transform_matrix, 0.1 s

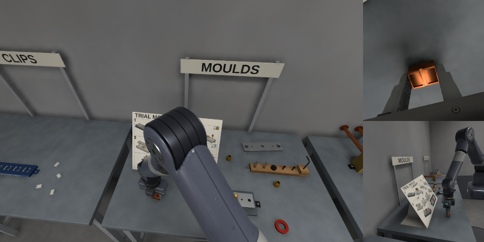R 314 362 24, 0 0 -100, -4 -100 0, 39. Base. Camera 21 175 796, 70 17 -69, 24 -97 0
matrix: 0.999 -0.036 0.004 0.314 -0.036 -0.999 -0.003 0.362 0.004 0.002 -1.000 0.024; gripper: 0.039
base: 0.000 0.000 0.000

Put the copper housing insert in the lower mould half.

matrix: 0.997 -0.071 0.004 0.315 -0.071 -0.997 -0.004 0.361 0.004 0.004 -1.000 0.037; gripper: 0.030
